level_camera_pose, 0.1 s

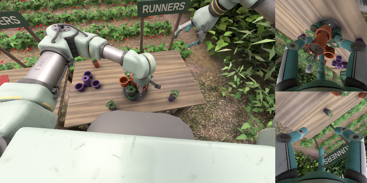R 239 311 496, -28 89 35, -55 -45 71, 82, tips 0 -49 147, 42 24 147, -42 24 147. L 24 484 342, 4 93 37, -10 37 -92, 63, tips 0 49 147, 32 -16 149, -30 -15 148. Base. Camera 715, 0 87 50, 100 0 0
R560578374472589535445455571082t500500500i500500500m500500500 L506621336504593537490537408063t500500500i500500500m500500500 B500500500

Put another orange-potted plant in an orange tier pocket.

L506623336504593538491538408048i491502498m508502498
